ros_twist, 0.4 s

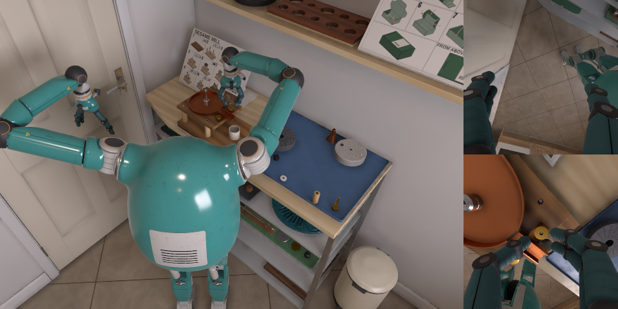R 497 -150 175, 0 0 -100, 12 -99 0, 29, tips 0 -24 145, 12 22 146, -12 23 147. L 251 378 239, 0 -1 -100, -35 -94 1, 126, tips 0 75 145, 12 -74 147, -12 -74 147. Base. Camera -797 -186 1198, 69 2 -73, 2 -100 0

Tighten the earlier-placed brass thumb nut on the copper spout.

right_twist: {linear: {x: 0.001, y: 0.000, z: -0.011}, angular: {x: 0.00, y: 0.00, z: 0.00}}
right_gripper: {position: 0.029}
right_thumb: {thumb_x: 0.000, thumb_y: 0.000, thumb_z: 0.000}
right_index: {index_x: 0.000, index_y: 0.000, index_z: 0.000}
right_middle: {middle_x: 0.000, middle_y: 0.000, middle_z: 0.000}
left_twist: {linear: {x: 0.000, y: 0.000, z: 0.000}, angular: {x: 0.00, y: 0.00, z: 0.00}}
left_gripper: {position: 0.126}
left_thumb: {thumb_x: 0.000, thumb_y: 0.000, thumb_z: 0.000}
left_index: {index_x: 0.000, index_y: 0.000, index_z: 0.000}
left_middle: {middle_x: 0.000, middle_y: 0.000, middle_z: 0.000}
cmd_vel: {linear: {x: 0.000, y: 0.000}, angular: {z: 0.000}}
